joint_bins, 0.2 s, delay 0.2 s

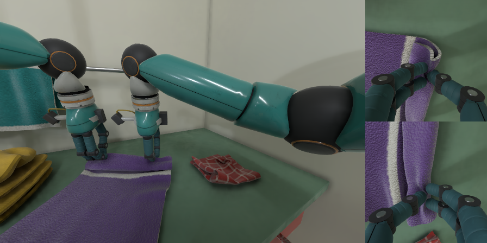R joints 69 18 -43 83 42 -105 67, 532 -17 910, 26 -4 -97, 95 -15 26, 0, tips 0 -8 146, 12 8 148, -12 6 147. L joints 87 48 -77 88 78 -72 -129, 562 124 916, 25 -5 -97, 95 -17 26, 0, tips 0 10 147, 12 -6 147, -12 -6 146. Torso joints 482. Base. Head -14 14. Camera 199 -23 1087, 94 -24 -24, -24 -97 0

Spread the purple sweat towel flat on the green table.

127 130 124 134 126 129 132 0 128 128 128 128 128 128 128 128 128 127 131 128 134 124 130 133 0 128 128 128 128 128 128 128 128 128 128 128 128 128 128 128
